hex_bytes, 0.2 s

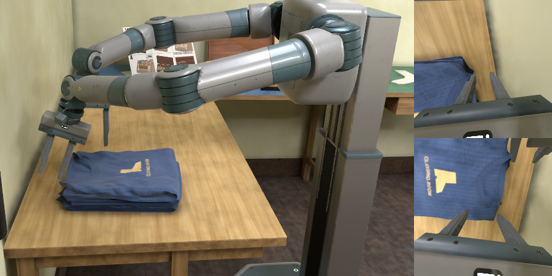R -339 595 1418, 0 100 0, -100 0 -8, 86. L -410 617 1241, -33 95 -3, -94 -33 -8, 41. Base. Camera 710, 2 37 93, 100 -5 0

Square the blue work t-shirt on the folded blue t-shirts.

80080080080080080054281581978A8657FC801A72800800800
